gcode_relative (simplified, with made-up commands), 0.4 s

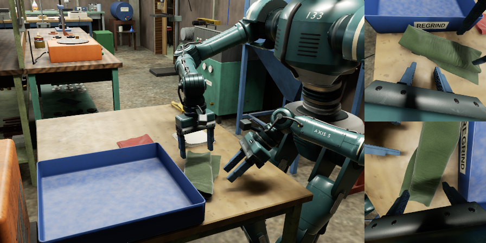R 430 -35 59, -8 3 -100, 100 -2 -8, 84. L 392 91 38, 61 -25 -75, -40 -92 -1, 45. Base. Camera 891 757 518, -43 -83 -37, -89 45 2

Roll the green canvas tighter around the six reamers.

T1 G91 G1 X5.7 Y6.4 Z3.1 A3.2 B2.3 C16.2 S95.7
T2 G91 G1 X-5.5 Y-15.5 Z-0.8 A1.2 B0.8 C-0.7 S38.6
